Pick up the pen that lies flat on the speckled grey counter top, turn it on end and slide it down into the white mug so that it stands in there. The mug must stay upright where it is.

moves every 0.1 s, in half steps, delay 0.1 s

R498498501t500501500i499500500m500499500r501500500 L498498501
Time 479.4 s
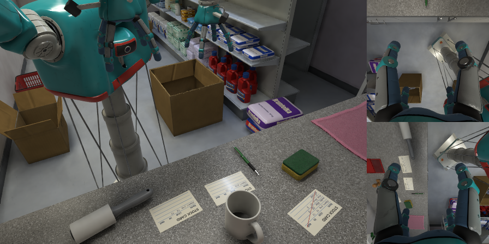C538 R465553383500600501537499593126t500427623i572500623m500572623r428500623e403502345 L515576442500600500463500407126t500573623i573500623m500427623r427500623e522529513

R510506503t500509500i491500500m500491500r509500500
R527518507t500512500i488500500m500488500r512500500
R548532513t500511500i489500500m500489500r511500500
R568546518501500498500t500508499i490500499m500490499r510500499
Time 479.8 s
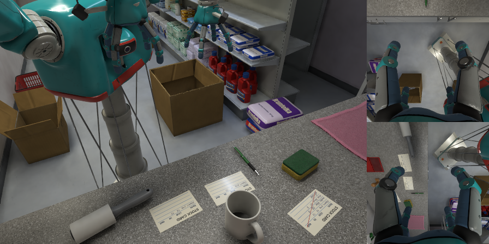C538 R471558384500600501537499593108t500439624i561500624m500561624r439500624e409501346 L515576442500600500463500407126t500573623i573500623m500427623r427500623e522529513

R578554519t500506500i490500500m500490500r510500500
R580558519499500498500t500505500i489500500m500489500r511500500
R578558519t500505500i488500500m500488500r512500500
R578558519499498496500t500507500i489500500m500489500r511500500
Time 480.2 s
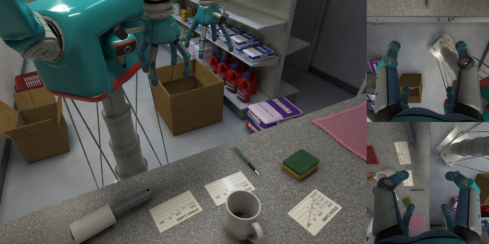C538 R491572389501600500537499593086t500447623i547500623m500547623r453500623e427502351 L515577442500600500463500407126t500573623i573500623m500427623r427500623e522529513

R578560519t500508500i489500500m500489500r511500500
R575560520t500508500i488500500m500488500r512500500e576524533
R573560520501500496500t500508500i488500500m500488500r512500500
R573564520t500509500i494500500m500494500r506500500
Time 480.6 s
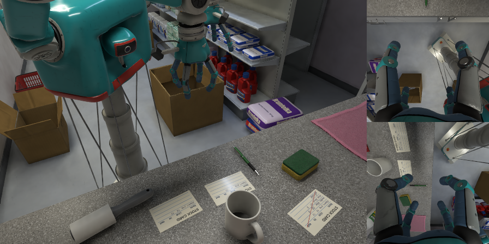C538 R506584392503600500537499593066t500456623i535500624m500535624r465500624e444508358 L515576442500600500463500407126t500573623i573500623m500427623r427500623e522529513

R570566517499500496500t500512500i494500500m500494500r506500500
R568568516t500512500 L498496499
R564570517t500506499i487500497m500487497r513500497
R560574516499500496500t500503500i499500500m500499500r501500500
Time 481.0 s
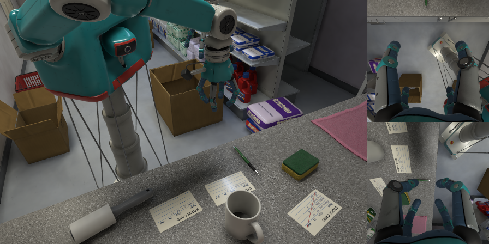C538 R521600396504600500537498593046t500468623i528500623m500528623r472500623e459520366 L515576441500600500463500407126t500573623i573500623m500427623r427500623e522529513

R556580515t500502500
R549584511499498496500
R535580509
R521568506i501500500m500501500r499500500
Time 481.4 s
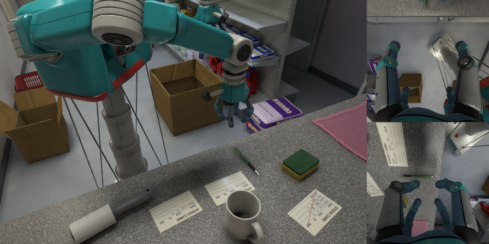C538 R533618398506600500536498593045t500470623i529500623m500529623r471500623e468535373 L515576441500600500463500407126t500573623i573500623m500427623r427500623e522529513

R509548505
R501532502
R498516501
R498504499
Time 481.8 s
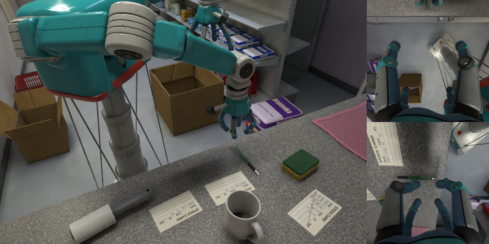C538 R534627399507600500536498593045t500470623i530500623m500530623r470500623e470541374 L515576441500600500463500407126t500573623i573500623m500427623r427500623e522529513

hold
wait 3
R498496501
R498494501
hold
